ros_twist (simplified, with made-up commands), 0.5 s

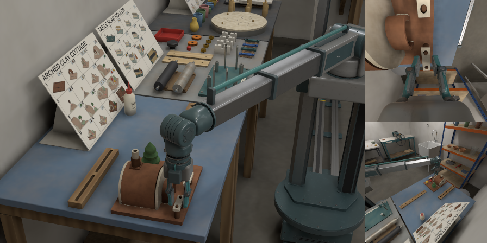R 958 -439 59, 0 0 -100, -3 100 0, 29. Base. Camera 1973 -141 942, -83 -23 -51, -27 96 0

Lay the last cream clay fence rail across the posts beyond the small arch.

twist: {linear: {x: 0.001, y: 0.000, z: 0.189}, angular: {x: 0.00, y: 0.00, z: -0.02}}
gripper: {position: 0.069}
cmd_vel: {linear: {x: 0.000, y: 0.000}, angular: {z: 0.000}}
